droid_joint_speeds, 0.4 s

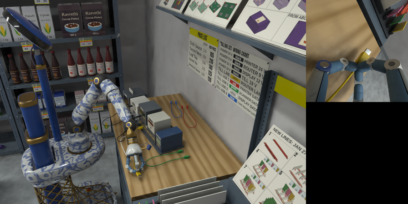R joints 4 31 -57 116 -26 18 134, 281 -477 877, -14 -68 -72, -92 -17 35, 1, tips 0 -8 133, 9 4 128, -5 7 134. Torso joints 398. Base. Camera -40 -1381 1790, 37 80 -46, 90 -43 -2

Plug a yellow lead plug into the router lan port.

[-0.03, -0.11, -0.02, -0.05, -0.03, 0.12, -0.05, 1.00, 0.000, 0.000, 0.000, 0.000, 0.000, 0.000, 0.000, 0.000, 0.000, -0.003, 0.000, 0.000, 0.000]
